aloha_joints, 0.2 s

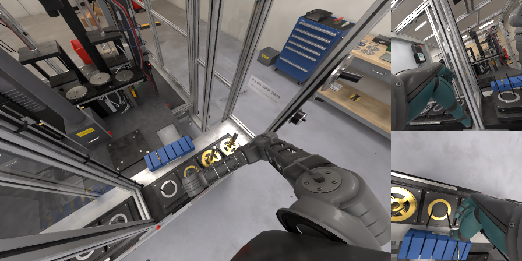R joints 28 41 -75 119 20 -82 -72, 371 -142 228, 72 -34 -61, -46 43 -78, 32, tips 14 23 124, 21 70 125, 4 70 125, -13 71 121. L joints 12 58 -115 126 -83 -100 131, 174 183 279, 65 -17 -74, -76 -20 -62, 96, tips 15 12 123, 21 -106 124, 4 -106 125, -13 -107 122. Torso joints 638. Base. Camera 210 -48 986, 38 -37 -85, -70 -72 0
[0.206, 1.006, -2.014, 2.192, -1.442, -1.752, 2.278, 1.00, 0.015, 0.012, 0.123, 0.021, -0.106, 0.124, 0.004, -0.106, 0.125, -0.013, -0.107, 0.122, 0.481, 0.711, -1.313, 2.072, 0.344, -1.438, -1.253, 0.33, 0.014, 0.023, 0.124, 0.021, 0.070, 0.125, 0.004, 0.070, 0.125, -0.013, 0.071, 0.121, 0.638, 0.000, 0.000, 0.000]

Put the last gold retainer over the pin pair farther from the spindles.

[0.206, 1.006, -2.015, 2.193, -1.442, -1.752, 2.278, 1.00, 0.015, 0.012, 0.123, 0.021, -0.106, 0.124, 0.004, -0.106, 0.125, -0.013, -0.107, 0.122, 0.522, 0.616, -1.170, 1.968, 0.504, -1.467, -1.155, 0.33, 0.015, 0.023, 0.124, 0.021, 0.070, 0.125, 0.004, 0.071, 0.125, -0.013, 0.071, 0.121, 0.638, 0.000, 0.000, 0.000]
